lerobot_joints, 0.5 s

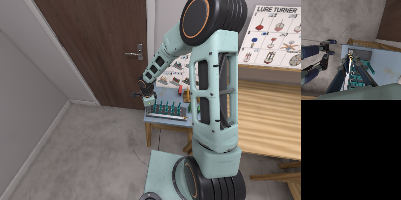R joints -16 39 22 118 -31 29 -55, 377 239 75, 0 -1 -100, 90 44 0, 13. Torso joints 434. Base. Camera -8 149 741, 57 11 -81, 19 -98 0
{"j1.pos": -15.9, "j2.pos": 38.9, "j3.pos": 22.3, "j4.pos": 118.2, "j5.pos": -30.6, "j6.pos": 28.7, "j7.pos": -55.2, "grip.pos": 9, "t1.pos": 434.3, "forward.pos": 0.0, "left.pos": 0.0, "turn_left.pos": 0.0}

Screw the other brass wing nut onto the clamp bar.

{"j1.pos": -16.0, "j2.pos": 39.9, "j3.pos": 22.4, "j4.pos": 118.0, "j5.pos": -31.3, "j6.pos": 27.8, "j7.pos": -55.9, "grip.pos": 0, "t1.pos": 434.3, "forward.pos": 0.0, "left.pos": -0.1, "turn_left.pos": 0.0}
